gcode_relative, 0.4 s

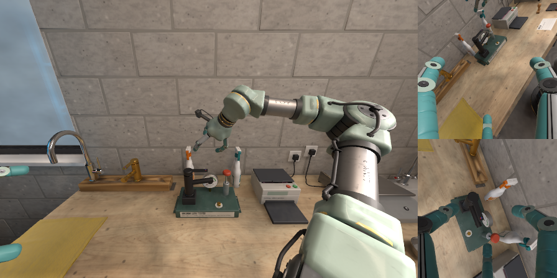R 471 -443 405, 66 -8 -75, -2 -100 9, 94, tips 0 -59 147, 45 26 147, -45 26 147. L 432 49 425, 16 -83 -53, -98 -21 4, 142, tips 0 82 147, 71 -41 147, -71 -41 147. Camera 91 -68 625, 66 -67 -35, -71 -70 0

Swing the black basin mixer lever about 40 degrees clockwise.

T1 G91 G1 X61.1 Y-10.4 Z-62.6 A-1.9 B3.7 C2.8 S75.7
T1 M100 (thumb) 0.0 8.6 0.0
T1 M100 (index) -6.6 -4.2 -1.0
T1 M100 (middle) 6.6 -4.2 -1.0
T2 G91 G1 X-0.5 Y0.1 Z0.1
